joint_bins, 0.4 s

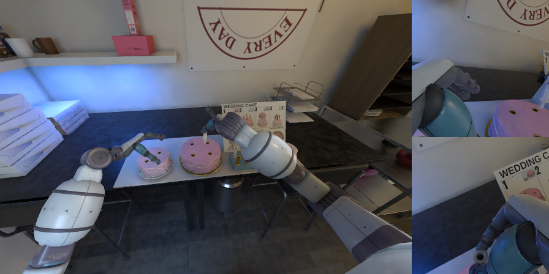R joints 53 42 -29 121 16 -80 106, 769 -218 1062, 55 48 -69, 65 -76 -1, 6, tips 22 41 153, 24 79 154, 9 56 78. L joints 48 24 -19 101 69 -55 17, 753 33 1006, -2 -78 -63, -93 25 -28, 119, tips 21 14 152, 30 -130 154, 6 -130 154. Torso joints 493. Base. Head -18 37. Camera 190 -27 1473, 75 -25 -61, -32 -95 0

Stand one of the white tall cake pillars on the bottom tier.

143 103 111 110 111 123 129 0 128 128 128 128 128 128 128 128 128 128 128 128 128 128 128 128 255 128 128 128 128 128 128 128 128 128 128 128 128 128 128 128
